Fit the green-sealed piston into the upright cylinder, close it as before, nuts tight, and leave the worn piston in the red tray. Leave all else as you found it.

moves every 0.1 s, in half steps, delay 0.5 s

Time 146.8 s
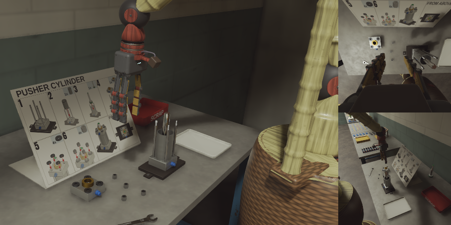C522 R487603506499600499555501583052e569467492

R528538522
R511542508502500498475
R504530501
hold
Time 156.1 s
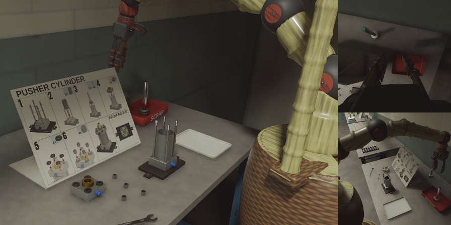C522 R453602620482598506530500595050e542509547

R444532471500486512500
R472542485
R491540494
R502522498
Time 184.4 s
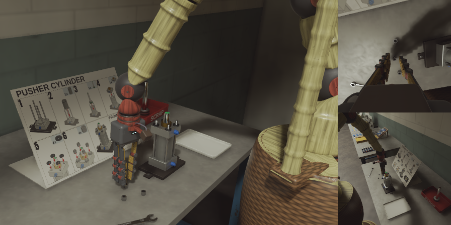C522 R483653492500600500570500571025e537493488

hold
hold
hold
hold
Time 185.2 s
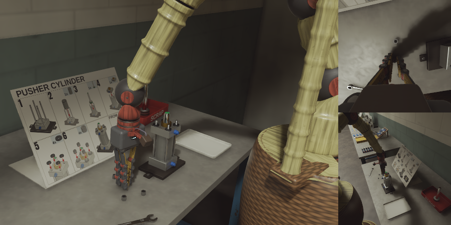C522 R483655492501600500570500571012e536495488

R502458500
R502424500
R504402499500502500500
R502382498500504500500
R502372498500504500500
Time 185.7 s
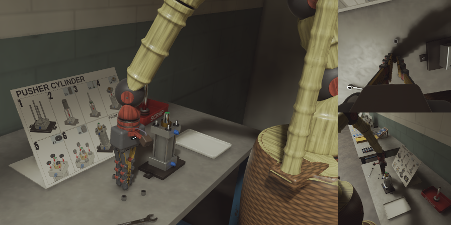C522 R483654492501600500570500571012e537494488

R504366503
R508368510500504498500
R519384530
R533406551
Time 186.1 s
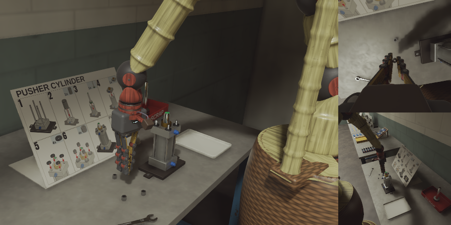C522 R483637492499600500571500571012e547483487

R550438579500502498500
R563466599500504498500
R569486611500504498500
R568494613502504498500
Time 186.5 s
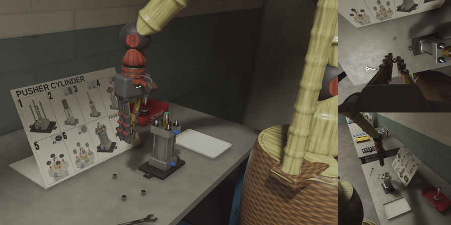C522 R485611495499600500572500569012e562470487

R566498606
R561500597502502498500
R547512574502502498500
R534526549
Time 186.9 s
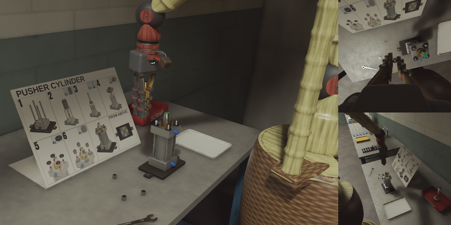C522 R495603513499600499574501568012e572465493

R516536523
R507536507
R502522500
hold
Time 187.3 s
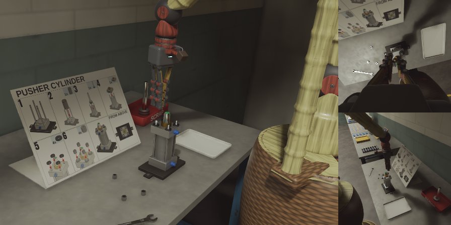C522 R506604532500600499575501566012e577464500

hold
hold
hold
hold
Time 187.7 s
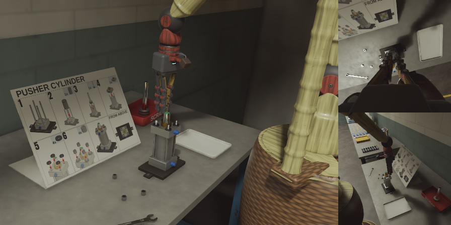C522 R508611535501600500575500566012e574467502

R502498498
R504500499
R504502499
R504504499
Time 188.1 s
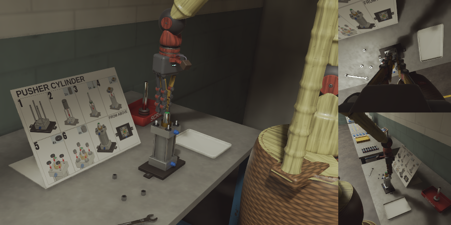C522 R508611535500600500575500566012e574466502

R502506498
R502496498
hold
hold
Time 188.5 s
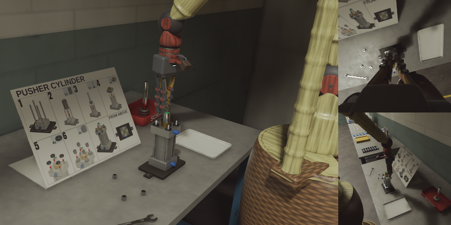C522 R508612535500600500575500566012e574467502

hold
hold
hold
hold
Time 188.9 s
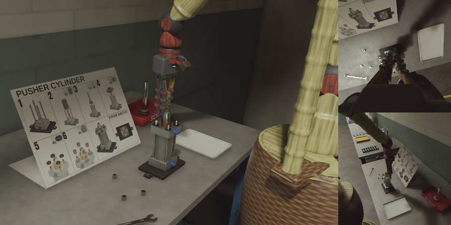C522 R508612535500600500575500566012e574467503

R502498500
R502500500
R504502499
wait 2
R502498500
R502498500
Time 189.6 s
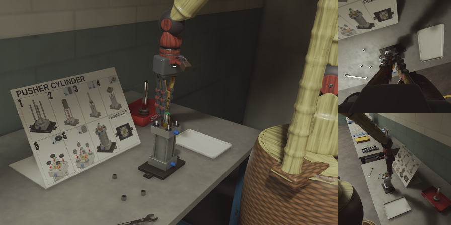C522 R508612535500600500575500566012e573467503

R502500500
R502502500
hold
R502500500
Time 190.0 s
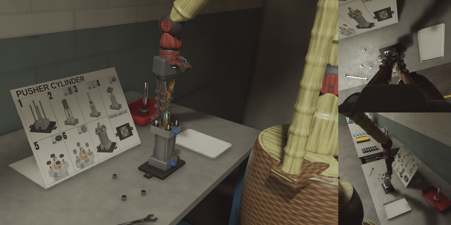C522 R508613535500600500575500566012e573467503

R502500500
R502502500
hold
R502500500
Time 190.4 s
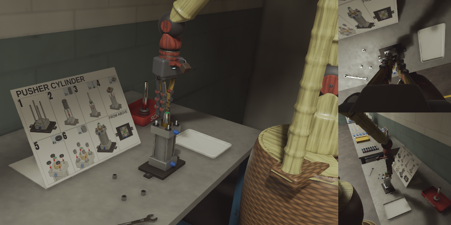C522 R508614535500600500575500566012e573467503

hold
hold
hold
hold
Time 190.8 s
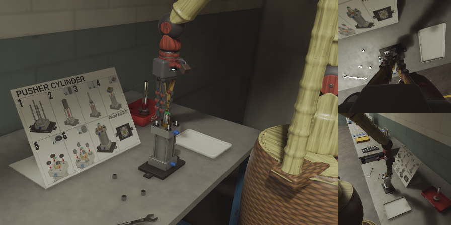C522 R508614535500600500575500566012e572468503

hold
R504500499
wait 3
R504500501
R504502499
R505500497
hold
R502500498
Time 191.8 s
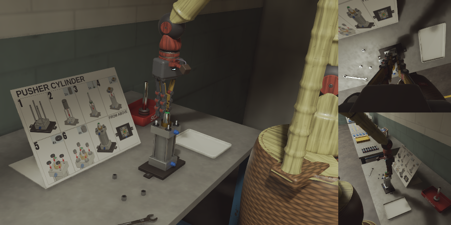C522 R508614535500600500575500566012e572468503

R502502498
hold
R500500500
R502500502
hold
R504500501
